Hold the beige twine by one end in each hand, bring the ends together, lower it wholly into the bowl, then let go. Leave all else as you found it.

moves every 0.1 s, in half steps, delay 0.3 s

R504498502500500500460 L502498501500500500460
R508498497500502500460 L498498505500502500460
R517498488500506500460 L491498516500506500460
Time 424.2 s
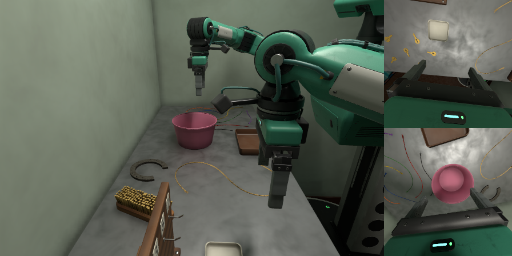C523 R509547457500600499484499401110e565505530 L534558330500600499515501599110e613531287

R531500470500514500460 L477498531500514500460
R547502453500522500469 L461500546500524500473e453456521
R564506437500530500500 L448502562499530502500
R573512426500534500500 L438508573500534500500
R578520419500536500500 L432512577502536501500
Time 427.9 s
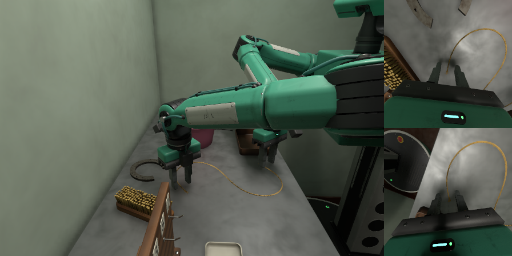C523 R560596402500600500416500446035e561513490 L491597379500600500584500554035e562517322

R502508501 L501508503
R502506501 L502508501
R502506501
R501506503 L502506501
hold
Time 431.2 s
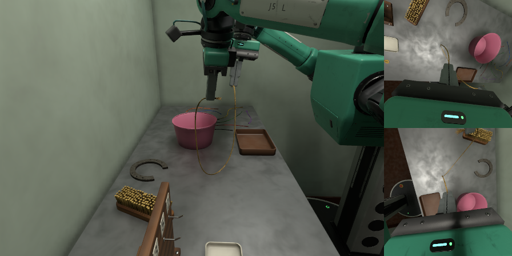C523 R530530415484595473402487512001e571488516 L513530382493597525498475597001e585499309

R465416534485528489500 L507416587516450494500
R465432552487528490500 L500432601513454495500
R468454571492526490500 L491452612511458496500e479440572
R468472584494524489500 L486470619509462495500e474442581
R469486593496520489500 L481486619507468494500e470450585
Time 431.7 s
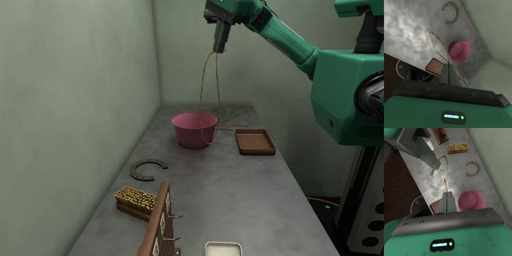C523 R520505418483591463409500541001e574482514 L518505399483593533452463579001e589486315

R470494600499516493500 L478496615506474496500e467460588
R472498599500508496500 L478498606e464472585
R478498593 L479498596502496501500e464482580
R482498582 L481498581e468488571
R486498570 L485498568e472494562
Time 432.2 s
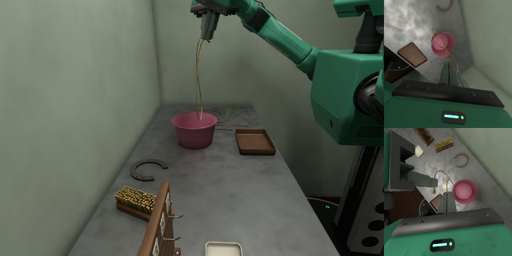C523 R511499442484591462418510557001e576482526 L513500430477592533430461559001e582471337

R489498554 L489498554502500501500e477498551
R493498541 L492498542e482500540
R496498529 L494498528e487500529
R499498517 L497498516
R499498506
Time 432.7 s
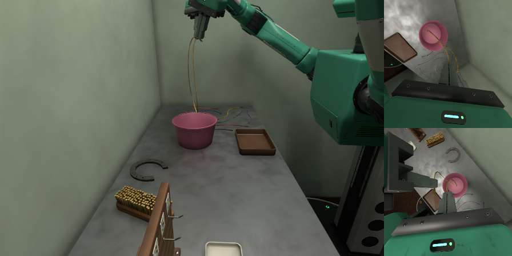C523 R507500461485591462418510557001e578485538 L508499449477591534429461559001e575468354

L502498501
R503498499
hold
hold
hold
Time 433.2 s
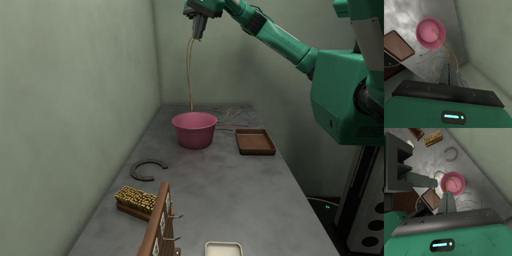C523 R506499464485591462419510557001e578486540 L507499452477591534429460559001e574467358

L503500499
R504498500
hold
hold
hold
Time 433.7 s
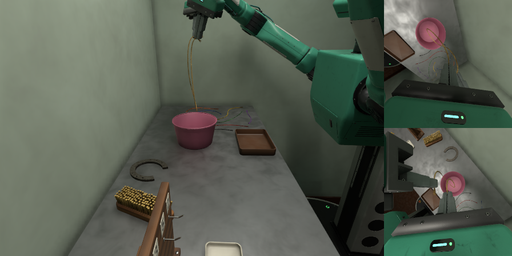C523 R506499464485591462419510557001e578486540 L507500452477591534429460558001e574467358

hold
hold
hold
hold
hold
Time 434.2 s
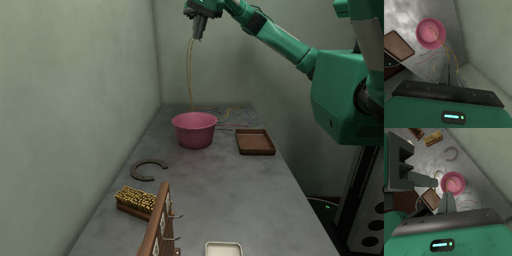C523 R506499464485591462418510557001e578486540 L507500452477591534429460558001e574467358

hold
hold
hold
hold
hold
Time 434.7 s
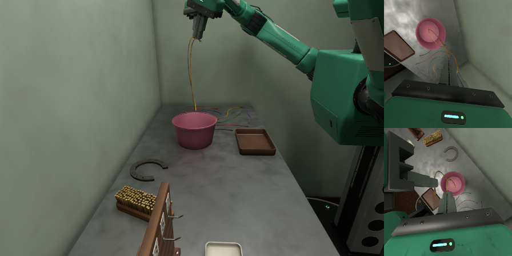C523 R506499464485591462419510557001e578486540 L507500452477591534429460558001e574467358

hold
hold
L503498499
hold
hold
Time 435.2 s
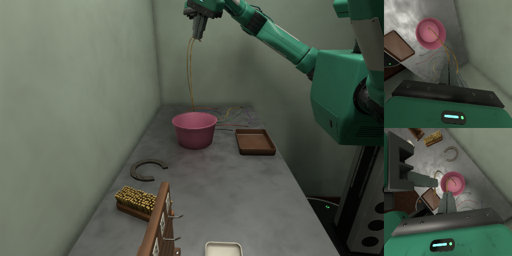C523 R506499464485591462419510557001e578486540 L507500452477591534429460558001e574467358

hold
hold
hold
hold
hold
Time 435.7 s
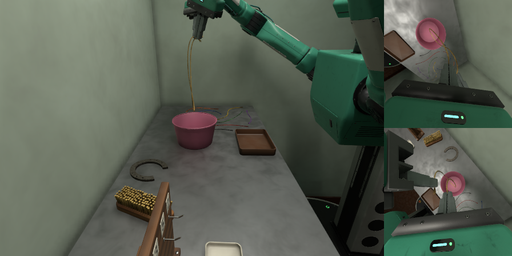C523 R506499464485591462419510557001e578486540 L507500452477591534429460558001e574467358

hold
hold
hold
hold
hold
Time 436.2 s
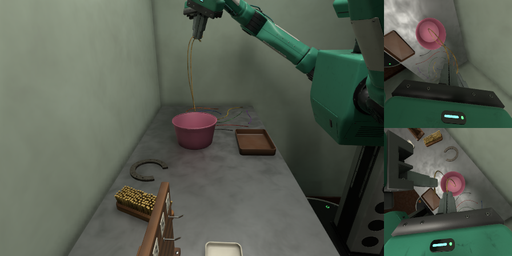C523 R506499464485591462419510557001e578486540 L507500452477591534429460558001e574467358

hold
hold
hold
hold
R505508502 L506508505
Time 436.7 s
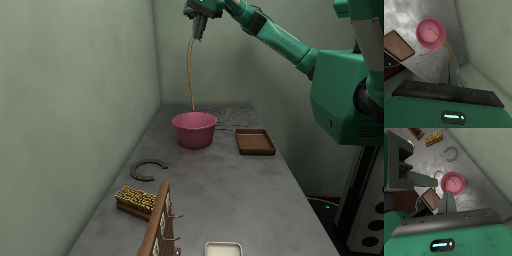C523 R506499464485591462419510557001e578486540 L507500452477591534429460558001e574467358

R508522506 L509522509
R513544515498502499500 L513544515498498499500
R516564518499502497500 L513562519499498497500
R515584516500500496500 L515582516500500496500e481518498
R512596508501500492500 L512596508501500492500e479524493
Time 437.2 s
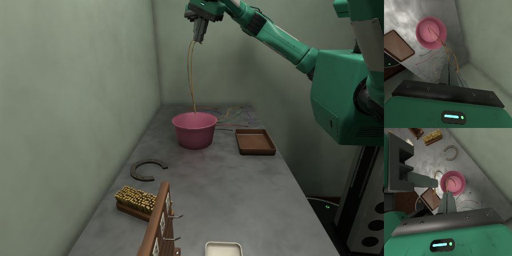C523 R507503465485591463419510557001e578487542 L508503453477591534429460558001e573468358

R508602501500500489500e486542520 L511602500502500490500e473530492
R505602498500500489500 L505602498502500490500e468536494
R494600495500500489500 L494600495501500487500e462542496
R482596492501500487500 L480596491501500487500e458548501
R467592485501500487500 L467592485500500489500e456552500
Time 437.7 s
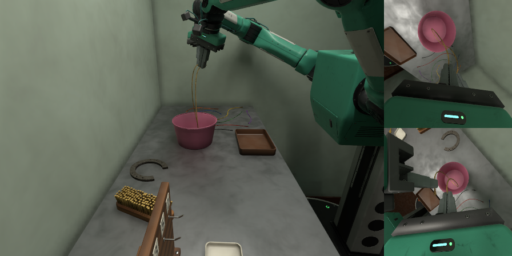C523 R509527467490592463420515558001e577496552 L511527456482592534426465558001e569472356

R461590480502498490500 L461590480502500490500e458554501
R468592479501500492500 L468592479501500492500
R480594480501500494500 L480594480501500492500
R492594483500500496500 L492596483501500494500
R499594487 L500594485e475544497
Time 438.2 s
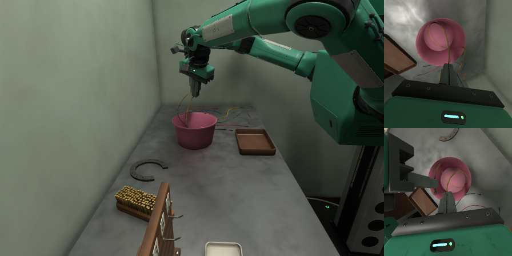C523 R502553464500593464421523558001e570508548 L503553452492593535423472557001e559484355

R506586487501500498500 L506584487e482534501
R509572491 L507572490500500500500e481542494
R510558492 L509558491e481548489
R509546495 L508546493e484540491
R506530496 L508530497e490524498
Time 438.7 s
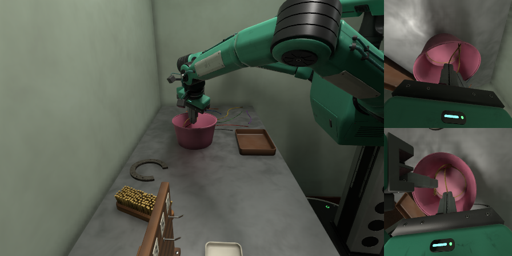C523 R500578459504593464423526558001e564521544 L501577448495593535422474558001e553496353

R505516498 L507518499
hold
hold
hold
hold
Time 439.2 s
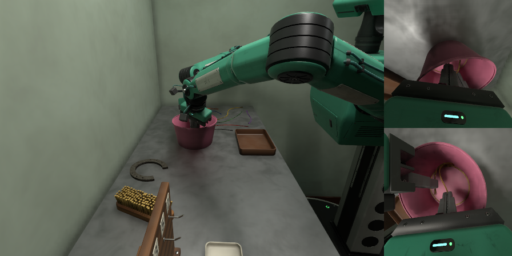C523 R501587458504593464423525558001e563526544 L503587447496593535422475557001e550503351

hold
L501498503
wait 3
R502498501500500500521 L502498501500500500521
hold
hold
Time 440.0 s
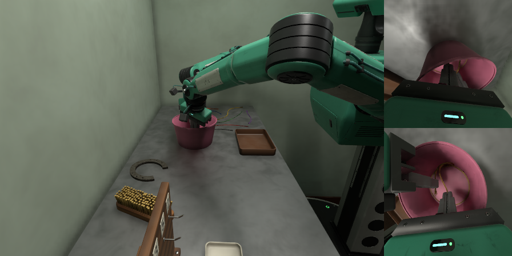C523 R501587458504593464423525558001e563526544 L503587447496593536422475557001e550503351

hold
hold
hold
hold
R504488502 L503486497
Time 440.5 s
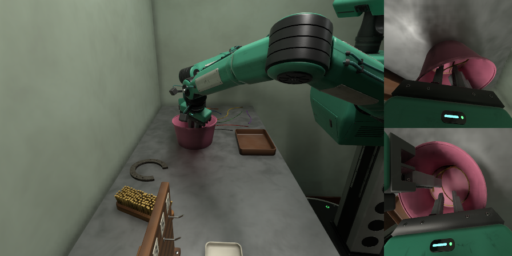C523 R501587458504593464423525558021e563526544 L503587447496593536422475557022e550503351

R502472505 L504470495
R503446512 L506446487
R503424517 L510426478e521474479
R504404524 L516410465e533466467
R507398534 L521402454e540466456
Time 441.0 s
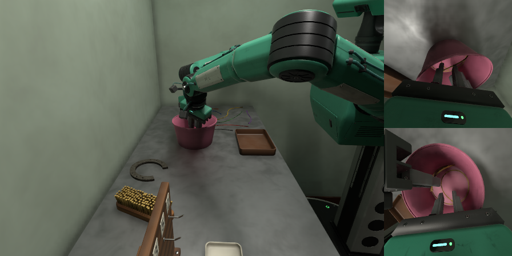C523 R501584459504593465423525558021e564525544 L503583446496593535422475557022e551502350

R510402542 L527408440
R510412542 L532422433
R509432537 L533442438
R509450533e516476514 L528458447
R508470526 L520474461
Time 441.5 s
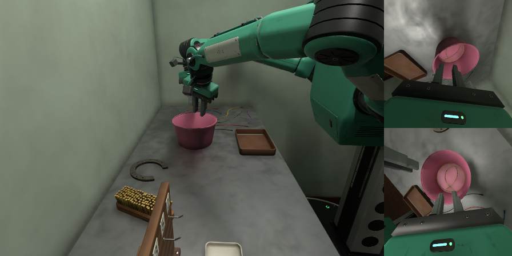C523 R503559467504593464422525558021e568514549 L508560434496593536422474557022e560494339

R506482516 L513486475
R504492506 L507494490
R501496503
hold
hold
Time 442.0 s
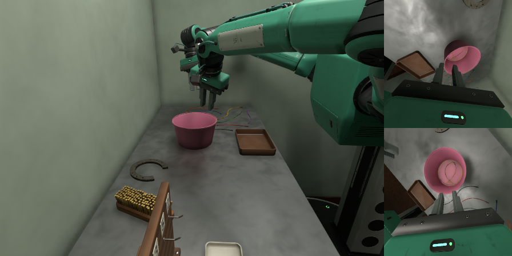C523 R504549474504593464422525558021e572509553 L513552423496593536422475557022e569493327

hold
hold
hold
hold
hold
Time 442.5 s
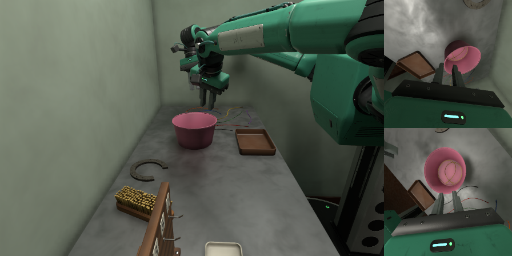C523 R504549474504593464422525558021e572509553 L513552423496593535422475557022e570493327

R504498502
hold
hold
hold
hold
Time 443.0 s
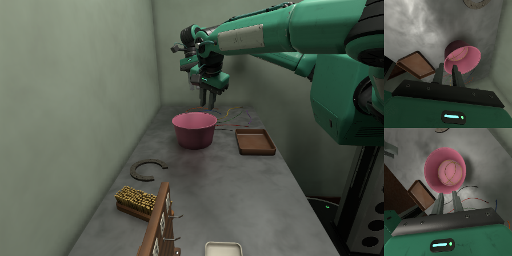C523 R504549474504593464422525558021e572509553 L513552423496593535422475557022e570493327

done
